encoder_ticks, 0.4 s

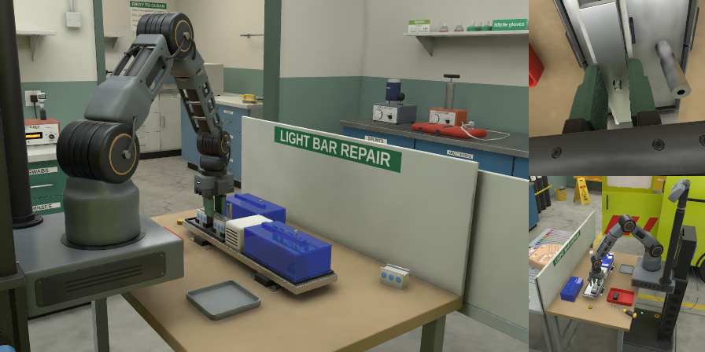R joints -31 40 108 0 32 -59, 436 224 89, 1 0 -100, 100 0 1, 21. Torso joints 581. Base. Camera -241 -952 513, 57 79 -23, 81 -58 2
1698,2500,3281,2046,2407,1375,21,581,0,0,2048

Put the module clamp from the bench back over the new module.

1698,2504,3277,2045,2406,1375,36,581,0,0,2048
